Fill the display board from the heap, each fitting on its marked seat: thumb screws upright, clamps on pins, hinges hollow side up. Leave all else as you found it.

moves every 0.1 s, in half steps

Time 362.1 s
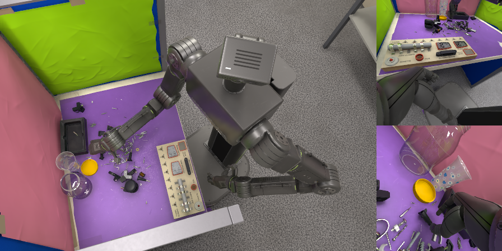C570 R405840342496598518402500479012t513522604i513556605m505536562r491533555l482533550e481795393 L541839321508572569588462530081t513510603i518411604m503410605r489410602l476412586e625765297

R501540506t500500501i499500500m499500500r500501500l501500500e483496524
R502526504t500504499i500496499m500500499r500501499l501500499e488496515
Rt500498501i500502501m500500501r500500501l500500501
Rm500500501
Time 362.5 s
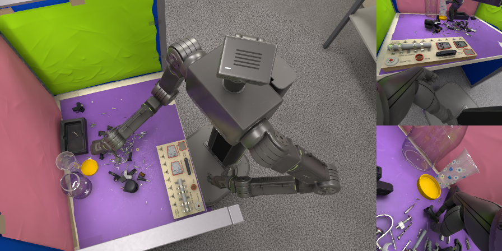C570 R405846342497599516402500479007t513525604i513553605m505536561r492534555l482533549e479794396 L541839321508572569588462530081t513510603i518411604m503410605r489410602l476412586e625765297

hold
hold
Rt500503500i500498500
Rt500506500i500495500
hold
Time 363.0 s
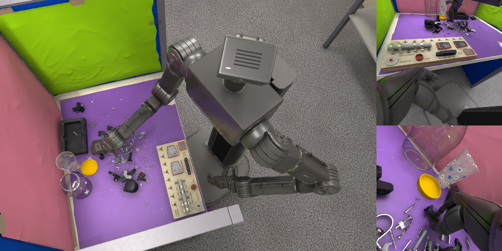C570 R405846342497599516402500479005t513527605i513553606m505536562r492534555l482533550e479794397 L541839321508572569588462530081t513510603i518411604m503410605r489410602l476412586e625765297

Rt500505500i500494500
Rt500505500i501494500
Rt500501499i500497499
Rt500506498i501494498m500500499r500500499l500500499
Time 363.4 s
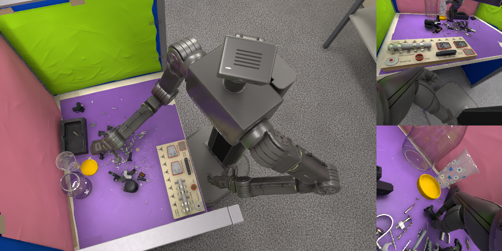C570 R405845342497599516402500479002t513529605i513550606m505536562r492534555l482533550e479794397 L541839321508572569588462530081t513510603i518411604m503410605r489410602l476412586e625765297

Rt500507497i501492497m500500497r500500497l500500498
Rt500509498
Rt501508498m500500497l501500498
Rm500500497r500500498l501501498
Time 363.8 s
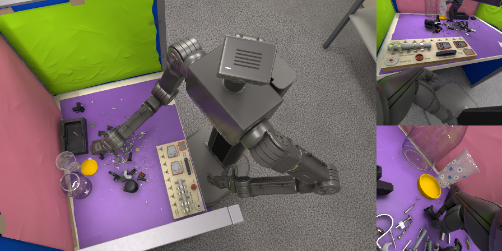C570 R405846342497599516402500479001t512530605i513549606m505537559r492534552l482533548e479794397 L541839321508572569588462530081t513510603i518411604m503410605r489410602l476412586e625765297

Rr500500498
hold
Rm500500497r500501498l500500498
hold
R500494500
R500488500e491498509
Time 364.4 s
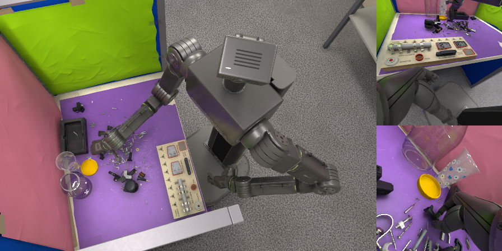C570 R405846342497599516402500479001t513530605i513549606m505537555r492535550l482534545e479794397 L541839321508572569588462530081t513510603i518411604m503410605r489410602l476412586e625765297

R500478500e488498513
R500470502
R500464502
R500462502
